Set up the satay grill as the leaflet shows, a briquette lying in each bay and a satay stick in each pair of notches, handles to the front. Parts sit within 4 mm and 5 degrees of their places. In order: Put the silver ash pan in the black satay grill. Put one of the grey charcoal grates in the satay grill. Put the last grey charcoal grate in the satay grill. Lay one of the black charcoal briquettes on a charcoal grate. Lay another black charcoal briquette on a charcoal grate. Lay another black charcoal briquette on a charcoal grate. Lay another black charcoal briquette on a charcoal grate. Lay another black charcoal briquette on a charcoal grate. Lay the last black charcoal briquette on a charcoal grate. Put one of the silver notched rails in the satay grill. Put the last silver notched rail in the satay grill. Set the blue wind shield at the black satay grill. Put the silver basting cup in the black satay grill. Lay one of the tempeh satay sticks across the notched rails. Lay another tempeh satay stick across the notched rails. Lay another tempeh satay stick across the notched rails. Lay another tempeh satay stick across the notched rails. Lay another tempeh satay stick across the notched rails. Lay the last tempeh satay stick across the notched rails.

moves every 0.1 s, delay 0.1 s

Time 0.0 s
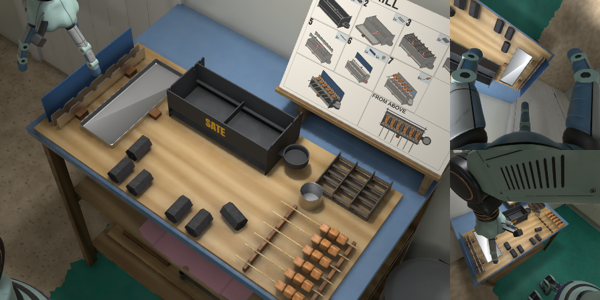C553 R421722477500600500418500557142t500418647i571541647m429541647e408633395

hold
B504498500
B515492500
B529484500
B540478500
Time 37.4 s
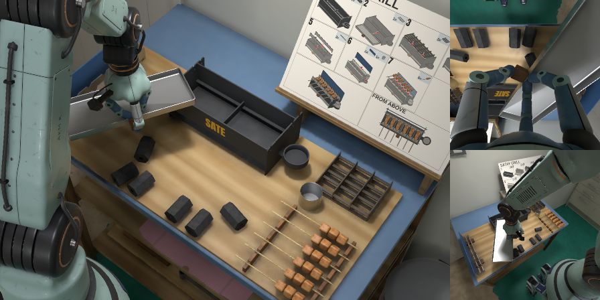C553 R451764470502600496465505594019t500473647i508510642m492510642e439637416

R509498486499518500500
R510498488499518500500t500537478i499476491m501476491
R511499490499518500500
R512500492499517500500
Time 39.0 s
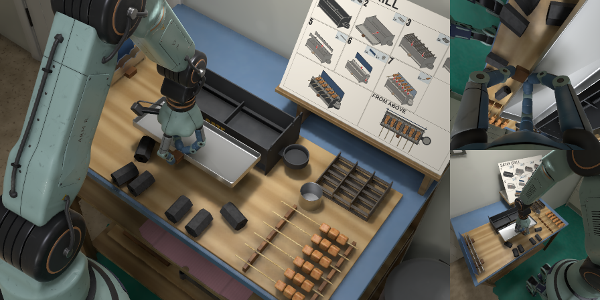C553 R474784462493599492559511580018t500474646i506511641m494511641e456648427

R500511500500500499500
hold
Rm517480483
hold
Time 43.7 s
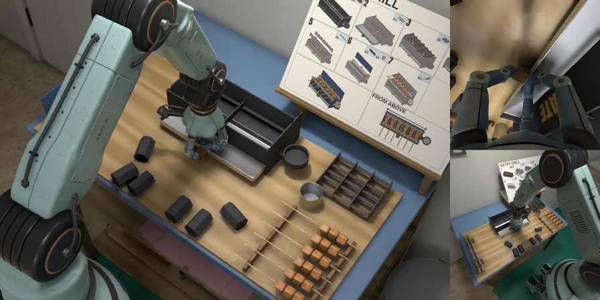C553 R487801478498600499560502580021t500473647i506513641m493513642e465664439

Rt500494499i512504502m489504502
Rt500494500i517505504m484505504
Rt500498500i516502504m484502504
Rt500502500i510500503
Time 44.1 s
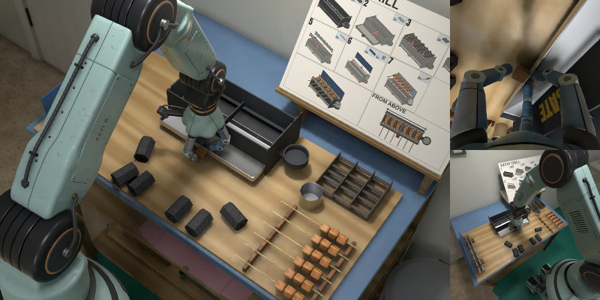C553 R487800478498600499560502580039t500467646i519516644m482516644e465664439

Ri505499502m495499502
Rm498499501
hold
Ri501500500m499500500
hold
Rm498500500
hold
R500501500
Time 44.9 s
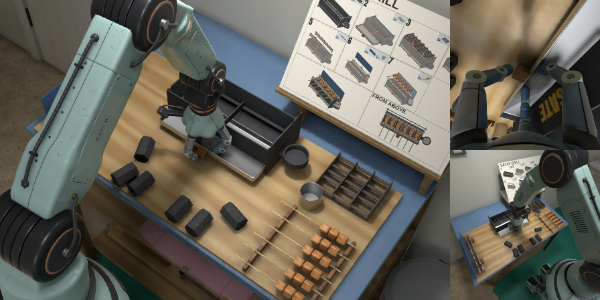C553 R487800478498600499560502580046t500469646i527516646m474516646e465664439

Rm499500501
hold
hold
R500491500
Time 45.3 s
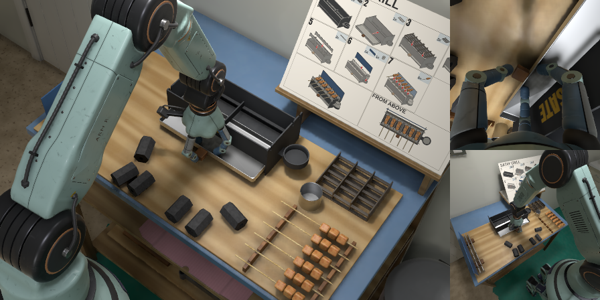C553 R487801478498600499560502580046t500469646i527516646m473515647e465664439

R498482499500500502500
R488482493501500507500
R479488487502500513500m501500499
R475496485502500516500
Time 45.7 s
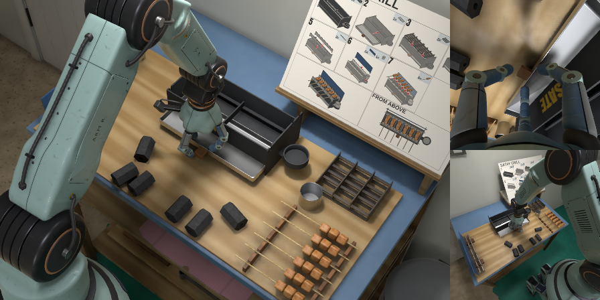C553 R483794476491600501560505580046t500469646i527516646m473516647e463660436

R476503487502500515500
R486511494502500509500
R498517501500500502500
R504514506499500496500
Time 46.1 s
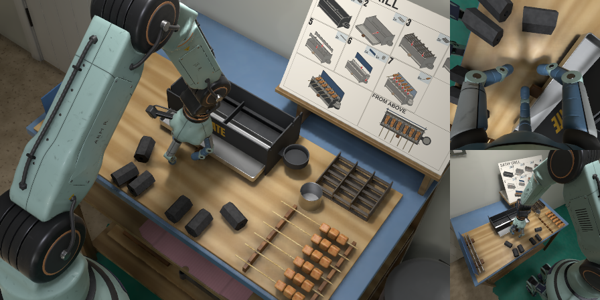C553 R475797472475597503558512580046t500469646i527516646m474515646e466660434

R506506510499500493500
R506503511499500491500m499503501
R506503512499500491500m498504501
R507503513500500491500m498506502
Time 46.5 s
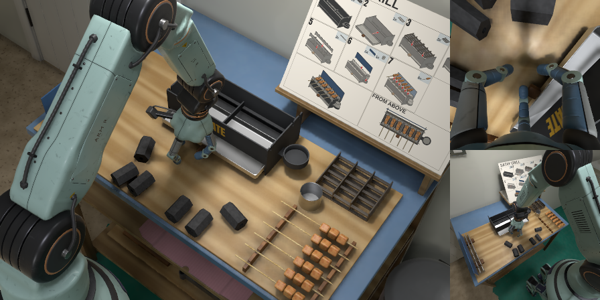C553 R477800476486599501560508580044t500469646i527516646m475511645e465662438

R507503512500500491500m498507502
R506503510499500492500m498506502
R505502510499499493500m499504501
R503501506
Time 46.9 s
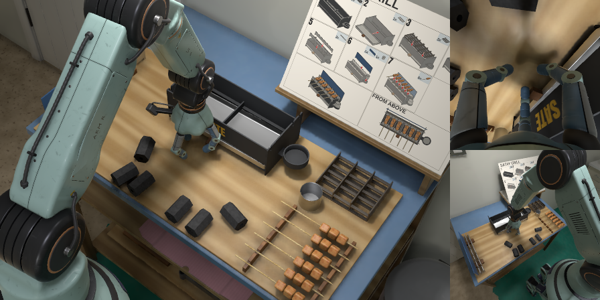C553 R481801481498600500560501580047t500469646i527516646m473516647e462664440

R501500502500500499500
R501500501
hold
hold
R500490501t500510500i491495500m506499500
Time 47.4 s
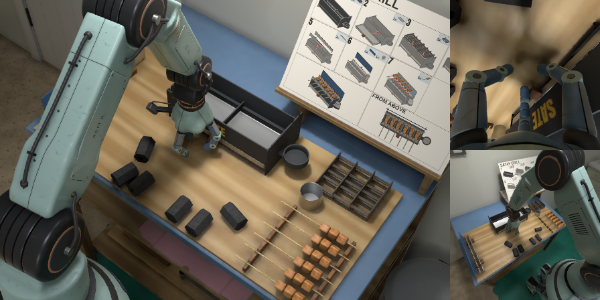C553 R481801482501600500560500580046t500469646i527516646m473515647e461664441

R501479501500499500500m506498499
R504466499500498500500t500505500i496497500m505496499
R508458497500496500500t500503500i497498500m505496499
R517456495500491500500t500501500i499499500m500499500
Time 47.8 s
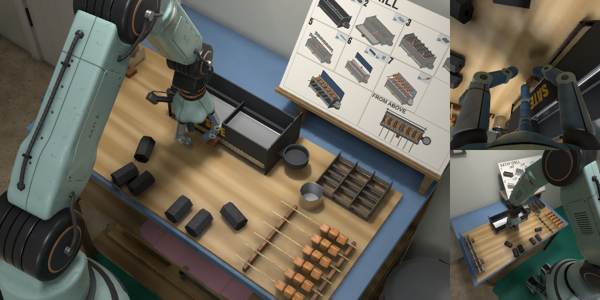C553 R482790482501600500558499581032t500477646i520512647m478513646e459659437

R525462494499487500500t500507498i491495497m507496497
R531470493499484501500t500501500i499499500m502499500
R534480492500483501500t500506498i492495497m508495497
R536486491500482500500t500497501i503502501m499500501
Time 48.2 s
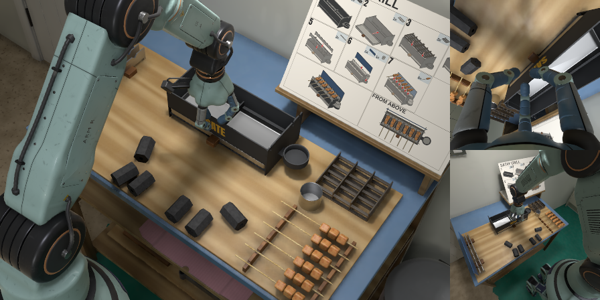C553 R494774478500600500540500592022t500481646i516509646m482510645e459651428

R534491492500482499500m499501501
R535495492500482499500m497502502
R535498491499482500500i502501501
R536501491500482500500
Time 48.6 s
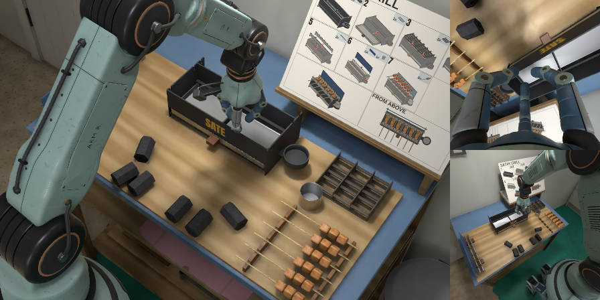C553 R509771474500600501513499599025t500479646i518510646m482510646e465651425

R534503492500482500500
R534504492500482499500
R535506492500482499500
R535507492500482499500
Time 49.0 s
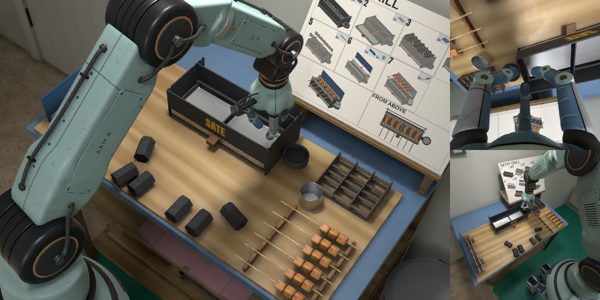C553 R525772471500600501486499599026t500479646i518510647m482511646e473656424

R535508491500482500500
R535510491500482500500
R535511491500482499500
R534512492500482499500
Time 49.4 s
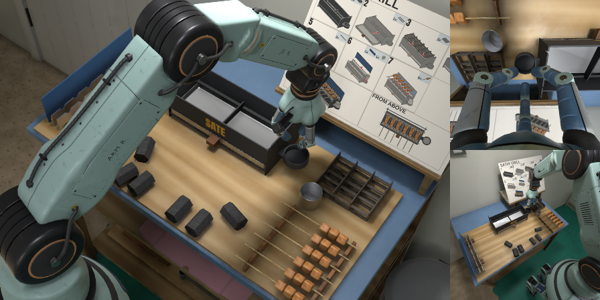C553 R540776467499600500459499591026t500479646i518510647m482511646e482664424

R534514492500482499500
R534516492500482499500
R535518491500482500500
R534521492501483500500
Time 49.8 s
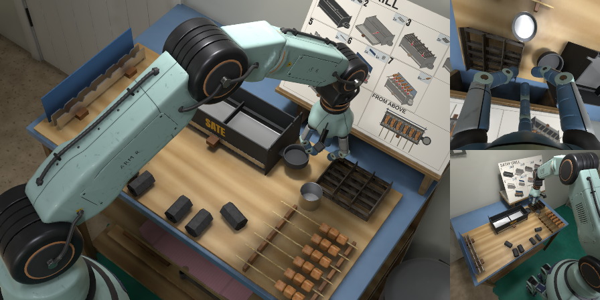C553 R556782463499600500435500576026t500479646i518510647m482511646e491674423

R531524493501484499500
R523522494500488499500
R513518497500493499500
R505510499
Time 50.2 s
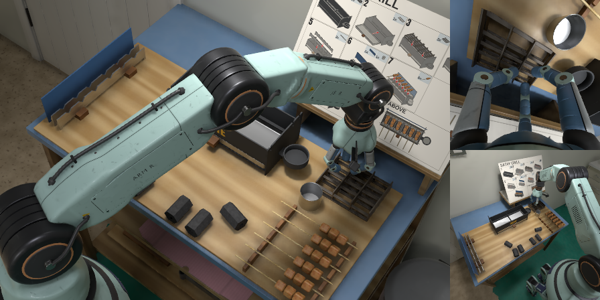C553 R567792460499600500421499561026t500479646i518510647m482511646e500689422

hold
R500500500
hold
hold
R500506498
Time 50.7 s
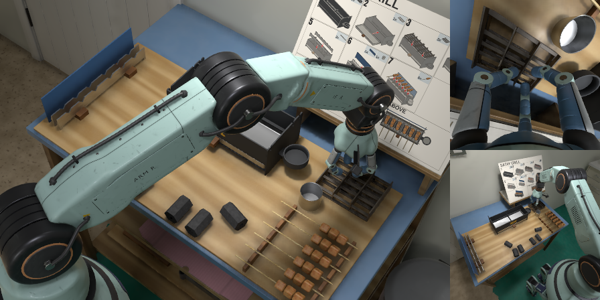C553 R568793460500600500420500560026t500479646i518510647m482511646e501691422

R500513496t500505500i496498500m504498500
R500515497
R500513499t500505500i496497500m504498500
R499508500t500505500i495497500m504497500
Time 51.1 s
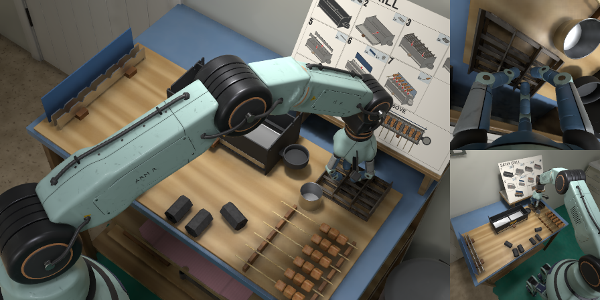C553 R568798459500600500420500560020t500482646i516509647m484509647e502693422

Rt500505500m504497500
Rt500505500i495497500m504497500
Rt500505500i495497500m505497500
Rt500505500i495497499m500500499
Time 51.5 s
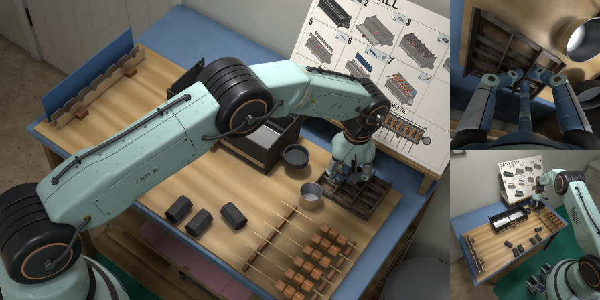C553 R568800459500600500420500560010t500488646i512507647m488507647e502694422

Rt500501500i494496499
Rt500499499i494496499
Rt500511494i486490491m515490492
Rt500523486i474483477m528483480
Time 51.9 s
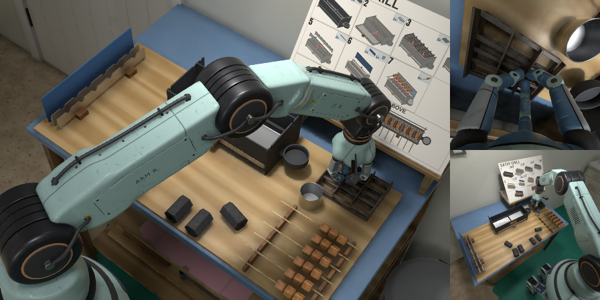C553 R568800459500600500420500560007t500489647i508506648m488507646e502694422

Rt500530479i468480466m534480470
Ri469480468
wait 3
R500498500
hold
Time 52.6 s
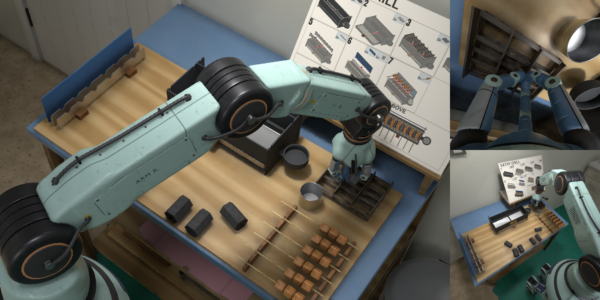C553 R568800459500600500420500560000t500492646i504504646m494504644e502694422

hold
hold
R500491500
R499481501
R494471503
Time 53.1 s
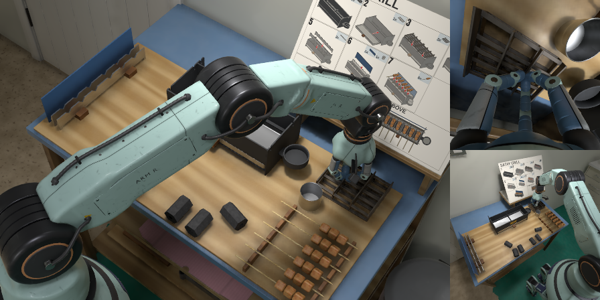C553 R568798459500600500420500560000t500492646i504504646m494505644e502693422

R487463507
R479463512
R471467517
R466473520499500500500
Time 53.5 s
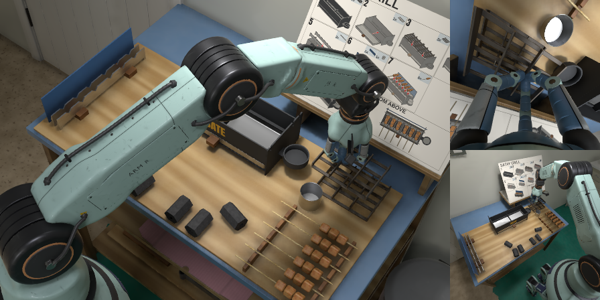C553 R563784462500600501420500560000t500492646i504504646m494504644e496681422

R463478522
R461483523
R459486524
R459490524
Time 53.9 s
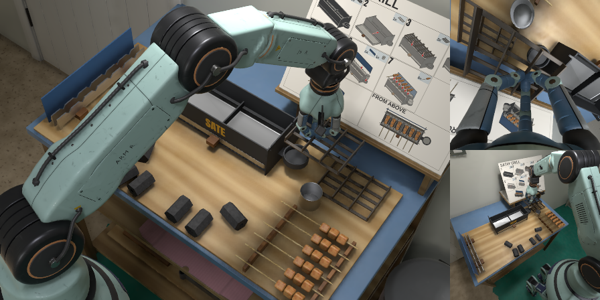C553 R547774471500600500420500560000t500492646i504504646m494504644e486670426

R458494524
R458497524
R459500524
R462503522
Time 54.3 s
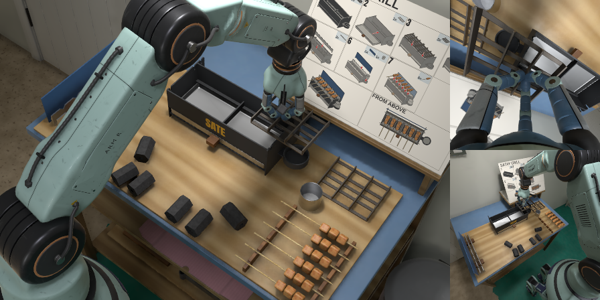C553 R528772482500600500420500560000t500492646i504504646m494504644e476663430

R466507519
R476509513500500500500
R487509508
R494506503
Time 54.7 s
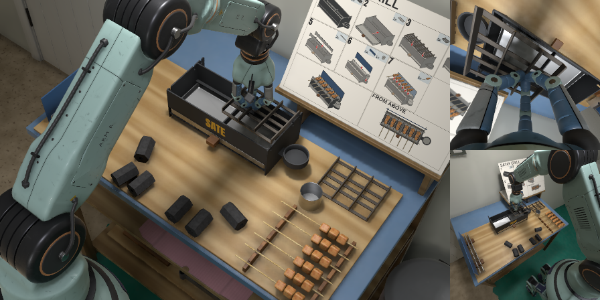C553 R514775491501600500420501560000t500492646i504504646m494504644e470663434

hold
hold
hold
hold
R500500500
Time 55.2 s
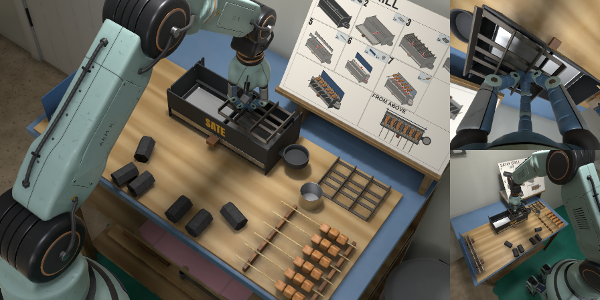C553 R512776491500600500420500560000t500492646i504504646m494504644e470663435

R499502500500500499500
R499504500500499498500
R499505500
R499505499499499499500
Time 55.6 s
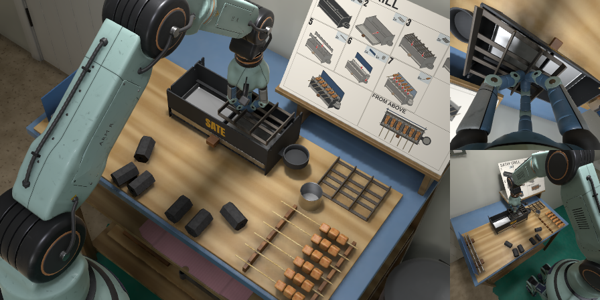C553 R512778492502600500420501559000t500492646i504504646m494504644e469664435

R500505499499499499500
R500504499
R500504500500500499500
R500505500
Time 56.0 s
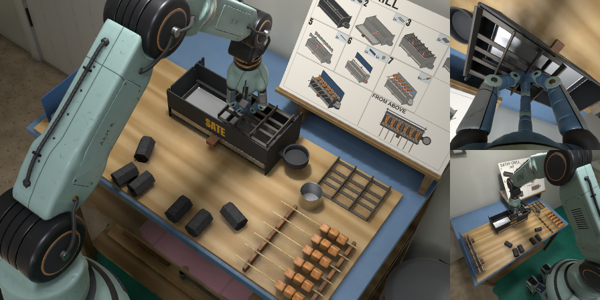C553 R512780491503600499419503559000t500492646i504504646m494504644e470665436

R500505500
R500505499
R500505499
R500505500
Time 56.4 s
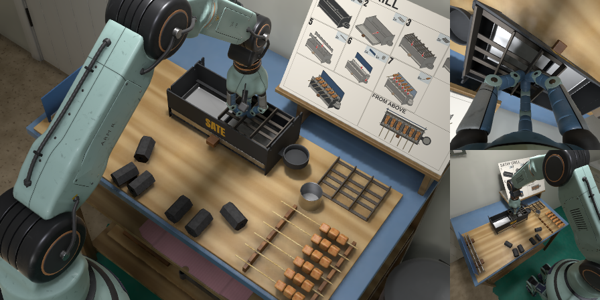C553 R512783491503600499419503559000t500492646i504504646m494504644e470666437

R500504500
R500504500
R499505500
R499505500
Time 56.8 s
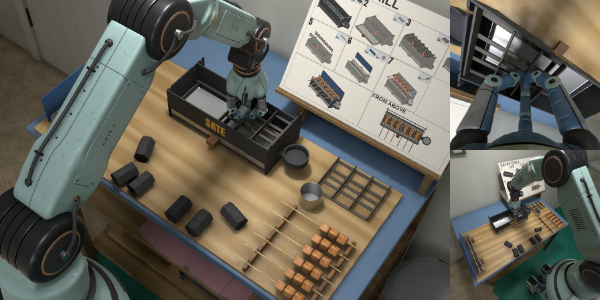C553 R512785491503600499419503559000t500492646i504504646m494504644e471667438

R500505500
R500505500
R500504500
R500504500
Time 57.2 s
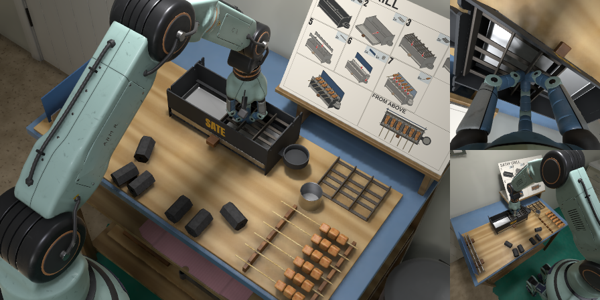C553 R512788491503600499419503559000t500492646i504504646m494504644e471669439

R500504500
R500505499
R500505499
R500505500
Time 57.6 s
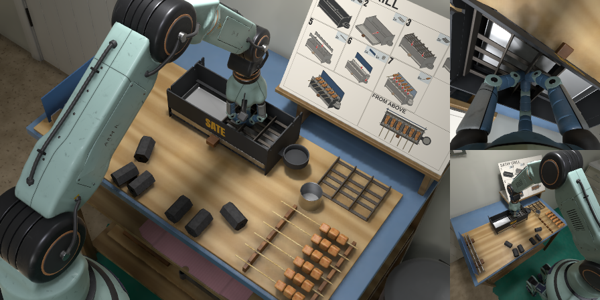C553 R512790491503600499419503559000t500492646i504504646m494504644e472670439

R500505500
R500505500
R500504500
R500502500
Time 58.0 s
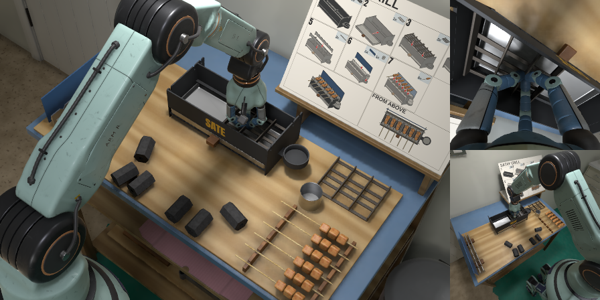C553 R512793491503600499419503559000t500492646i504504646m494504644e472671440

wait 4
R500500500t500519488i478486481m521487483
Rt500505498i494496497m506497497
Rt500498500i501501500m499501500
Rt500496500i503501500m497502500
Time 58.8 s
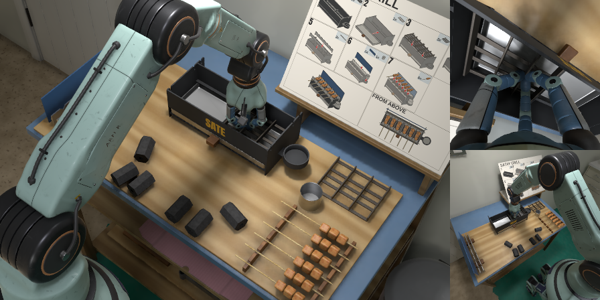C553 R512794491503600499419503559000t500491646i505505646m494505645e472672440

Rt500494499i507504499m494503500
Rt500490500i510504500m493503501
Rt500493500i510504500m493503501
Rt500496501i507502501m495502502
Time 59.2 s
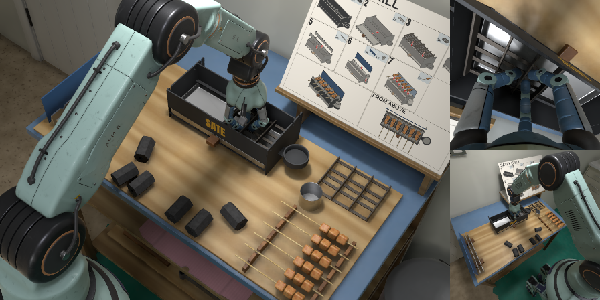C553 R512793491503600499419503559016t500482646i512509646m488508645e472672440

Rm496501501
hold
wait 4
R500501500
hold
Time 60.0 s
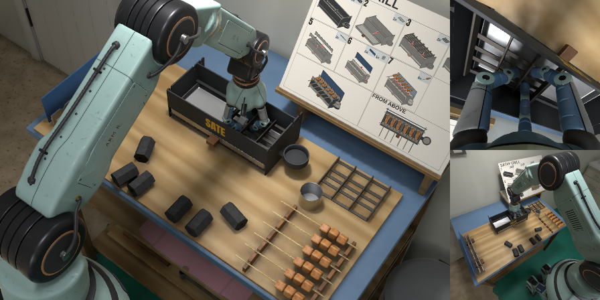C553 R512793491503600499419503559023t500480647i517510647m483510646e472672440

hold
R500492500t500499500i501500500m499501500
R501484500
R504477498
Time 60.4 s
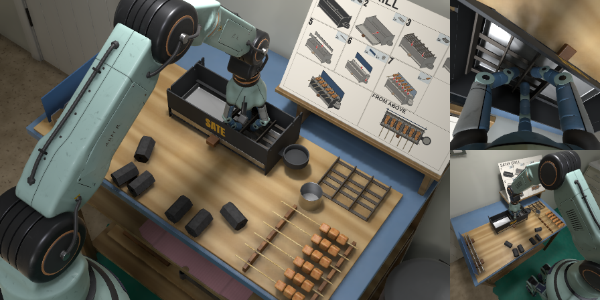C553 R512791491503600499419503559024t500480647i517510647m482510646e472671440

R510472494
R521472488500500501500
R532476482
R541483477
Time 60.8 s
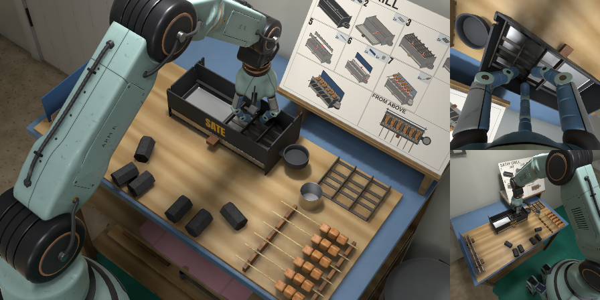C553 R519780487503600500419502559025t500479647i518510647m482511646e472665435

R545490475500501501500
R545497475
R545503475
R546508474500500500500
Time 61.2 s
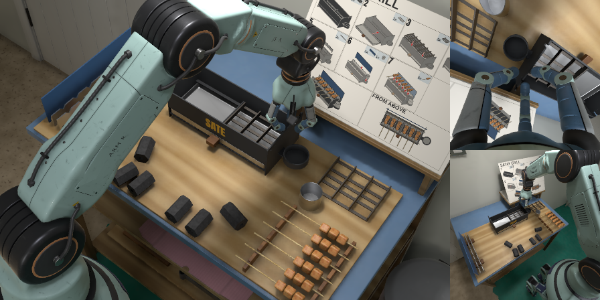C553 R538776476501600500420501559025t500479647i518510647m482511646e480667429

R545513475
R543518475500500500500
R541523477500500500500
R535529480500501500500
